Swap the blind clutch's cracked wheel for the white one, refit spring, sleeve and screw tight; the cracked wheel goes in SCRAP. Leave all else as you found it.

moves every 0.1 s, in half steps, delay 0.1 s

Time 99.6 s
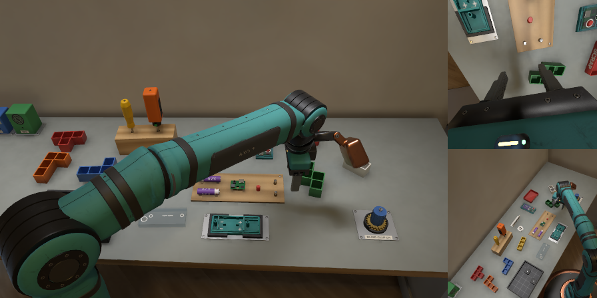C543 R539685418499600509499491600065

R632500444492500499500
R632500444494500498495
R634502446494500498500
R632502446494500498495
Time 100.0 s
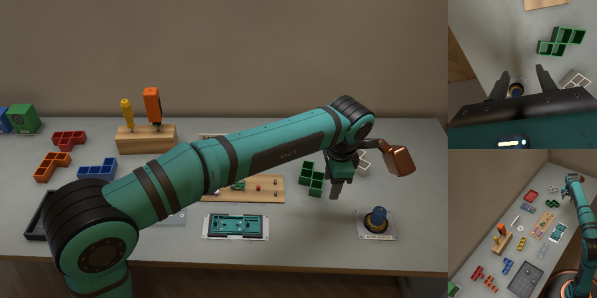C543 R562685409499600505499495600055

R627502448492500499500
R617506451
R590526463494500498500
R560548473
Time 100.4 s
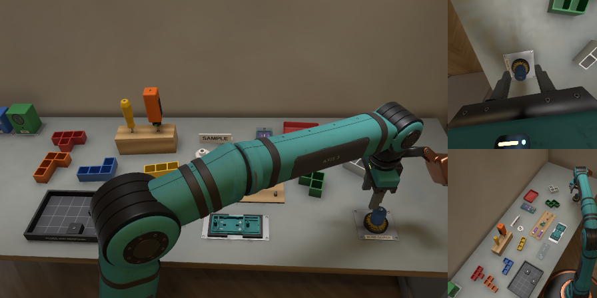C543 R584686401499600502499498600050

R527566488
R510572493
R500564496
R500548498
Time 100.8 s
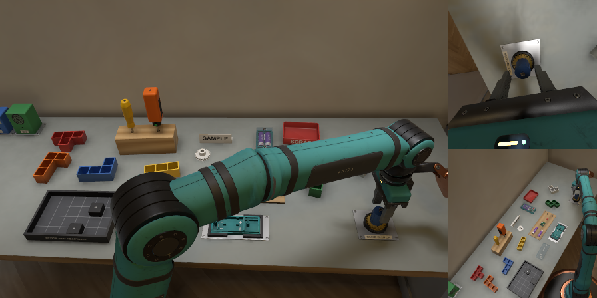C543 R590697398500600500499500600050

R498526498
hold
R498500498
hold
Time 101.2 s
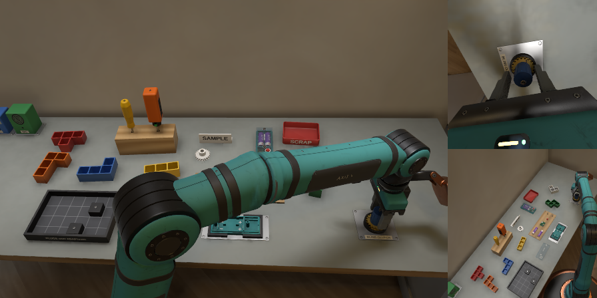C543 R590702398500600500499500600050

R500498498500500500474
hold
hold
hold
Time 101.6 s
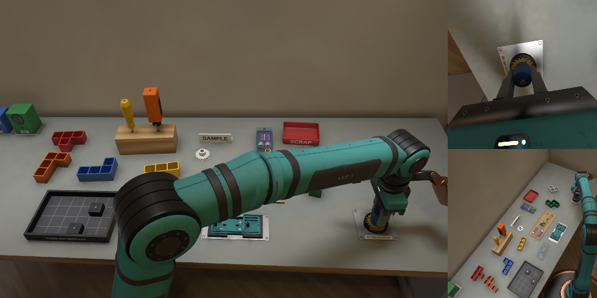C543 R590702398500600500499500600031

hold
hold
R498474500500500500504
R498450500
R498426498
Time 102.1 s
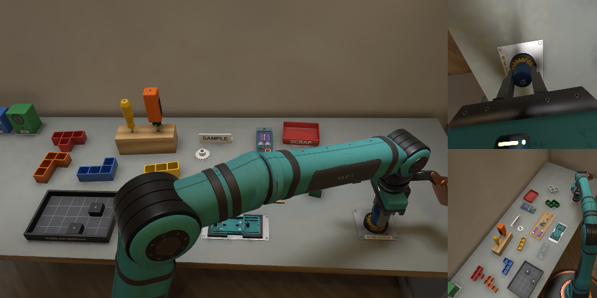C543 R590702398500600500499500600031

R498420498
R498424504
R497436516
R497462540
